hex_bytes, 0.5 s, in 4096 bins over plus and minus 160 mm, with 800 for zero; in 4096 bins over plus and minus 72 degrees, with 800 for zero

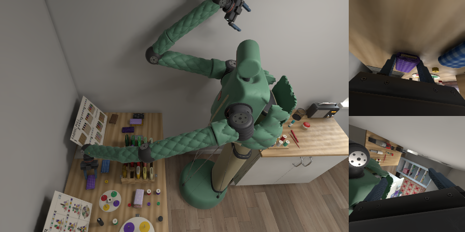R 462 497 1207, 84 52 17, 35 -74 58, 110. L -447 1444 609, 10 81 -58, 99 0 17, 55. Base. Camera 1462, 8 76 65, 99 -10 0

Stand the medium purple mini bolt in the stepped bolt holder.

8118037FD8008008000007128506BE8007FA800976800800800
